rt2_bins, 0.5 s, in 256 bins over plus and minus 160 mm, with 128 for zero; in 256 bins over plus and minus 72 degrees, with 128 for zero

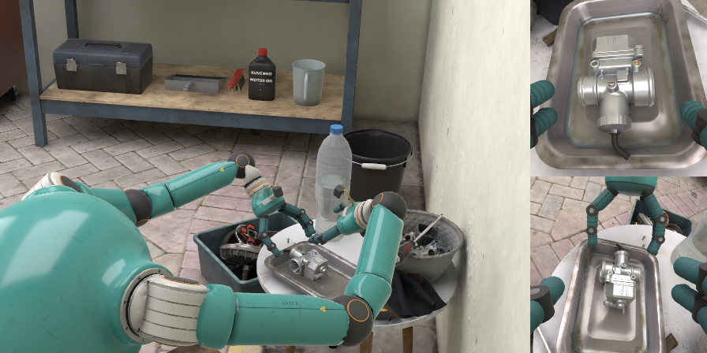R 720 -2 596, 5 82 -57, 94 16 30, 83, tips 0 -51 145, 12 49 147, -12 49 147. L 742 148 475, 15 -74 -66, -98 -5 -17, 95, tips 0 56 145, 12 -56 146, -12 -56 146. Camera -394 -1192 1528, 55 71 -45, 80 -61 2

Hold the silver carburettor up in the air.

0 128 128 128 128 128 128 87 128 128 128 128 128 128 128 128 128 134 100 100 128 128 129 93 128 127 128 128 134 128 128 134 128
